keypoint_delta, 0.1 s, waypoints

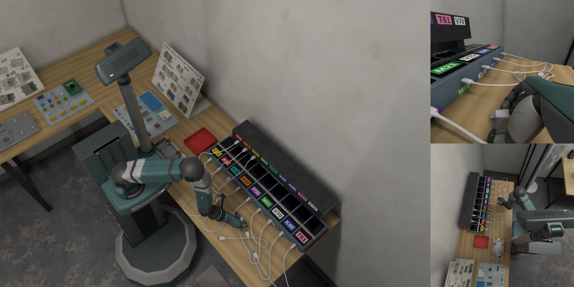R 88 1706 710, 48 78 40, 64 0 -76, 9, tips 18 28 106, 18 61 108, 6 43 74. Base. Camera 1703, -2 82 57, 100 3 0

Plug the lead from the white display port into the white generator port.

R500501500507501492495501507t500509497i501492496m500500497 B501500500
